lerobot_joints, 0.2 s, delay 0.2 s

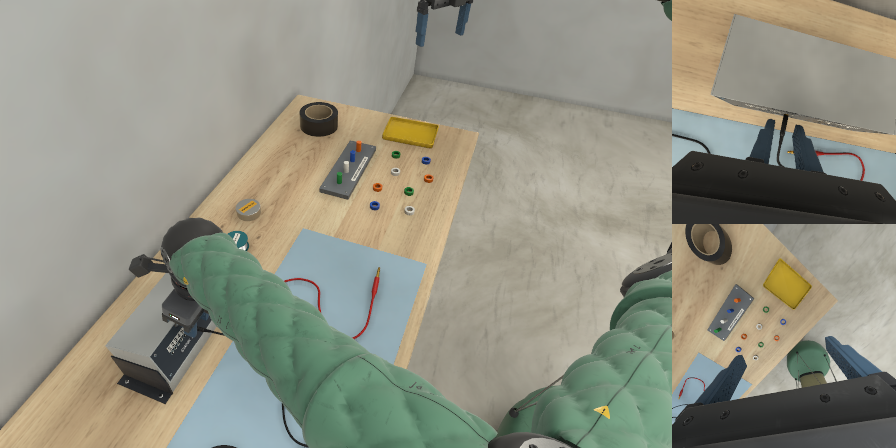R joints 117 12 -94 76 -65 97 -114, 794 128 339, 0 0 -100, 0 -100 0, 110. L joints 31 116 -44 101 103 -65 32, 508 868 105, 17 13 -98, 60 -80 0, 26. Torso joints 533. Camera -4 910 795, 60 -38 -70, -52 -85 1
{"right_j1.pos": 117.0, "right_j2.pos": 11.5, "right_j3.pos": -94.0, "right_j4.pos": 76.3, "right_j5.pos": -64.8, "right_j6.pos": 97.3, "right_j7.pos": -114.5, "right_grip.pos": 100, "left_j1.pos": 30.5, "left_j2.pos": 115.9, "left_j3.pos": -44.2, "left_j4.pos": 101.5, "left_j5.pos": 103.1, "left_j6.pos": -64.6, "left_j7.pos": 32.3, "left_grip.pos": 24, "t1.pos": 532.7}

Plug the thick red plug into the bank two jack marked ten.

{"right_j1.pos": 117.0, "right_j2.pos": 11.5, "right_j3.pos": -94.0, "right_j4.pos": 76.3, "right_j5.pos": -64.8, "right_j6.pos": 97.3, "right_j7.pos": -114.5, "right_grip.pos": 100, "left_j1.pos": 29.0, "left_j2.pos": 119.3, "left_j3.pos": -40.6, "left_j4.pos": 103.9, "left_j5.pos": 102.6, "left_j6.pos": -65.9, "left_j7.pos": 45.2, "left_grip.pos": 29, "t1.pos": 533.4}
